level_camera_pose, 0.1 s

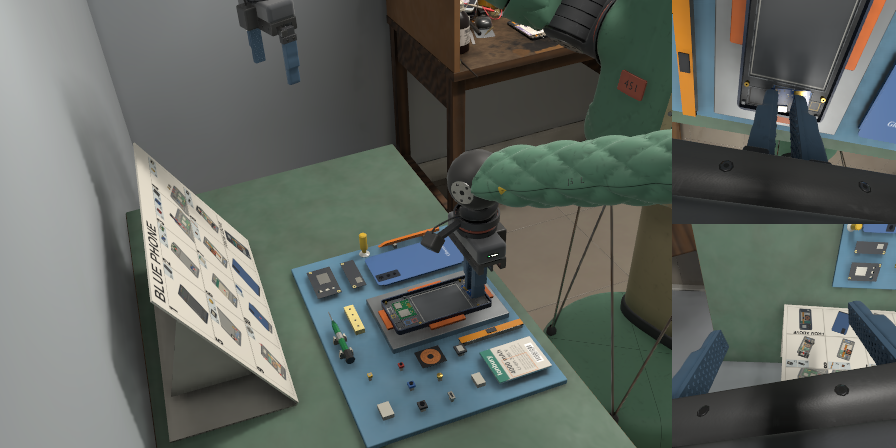R -153 485 1115, 0 100 0, 55 0 -84, 110. L 148 790 860, 0 100 0, -30 0 95, 13. Camera 829, -6 60 80, 99 10 0
R462621529500600500555500416110 L537697465500600500470500595013

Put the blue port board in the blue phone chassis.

L537700465500600500470500595013
